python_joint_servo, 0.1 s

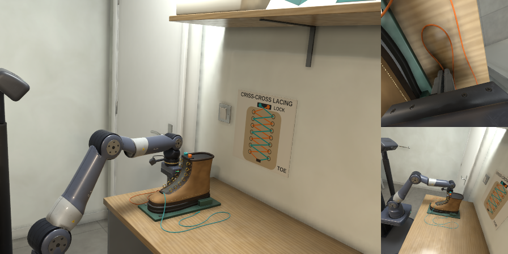R joints -12 41 50 -1 89 -165, 600 110 21, 0 -2 -100, 6 100 -2, 4. Torso joints 284. Base. Camera -205 -1167 642, 56 80 -21, 83 -56 6
arm.servo_j([-0.209, 0.717, 0.876, -0.021, 1.557, -2.876])
arm.gripper.move(0.004)
torso.move(0.284)
base.move(0.000, 0.000, 0.000)

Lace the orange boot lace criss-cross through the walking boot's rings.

arm.servo_j([-0.223, 0.634, 0.887, -0.013, 1.617, -2.706])
arm.gripper.move(0.000)
base.move(0.000, 0.000, 0.001)
